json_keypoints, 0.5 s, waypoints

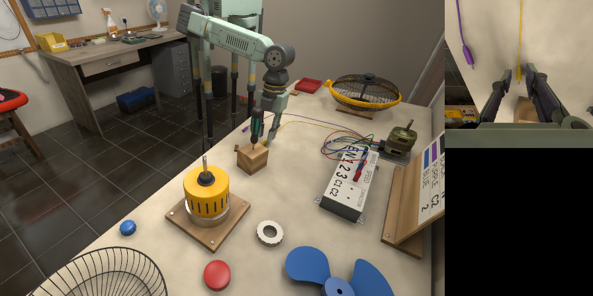R 745 -148 40, 4 -8 -100, 85 53 0, 28. Base. Camera 1274 -515 463, -74 29 -61, 37 93 -1
{"arm": {"points": [739.2, -139.3, 159.5, 724.2, -161.0, 40.0, 764.9, -135.9, 39.9]}, "base": [0.0, 0.0, 0.000]}

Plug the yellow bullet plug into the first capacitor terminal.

{"arm": {"points": [739.3, -139.2, 142.3, 724.4, -161.4, 22.9, 764.9, -136.1, 22.7]}, "base": [0.0, -0.1, 0.000]}
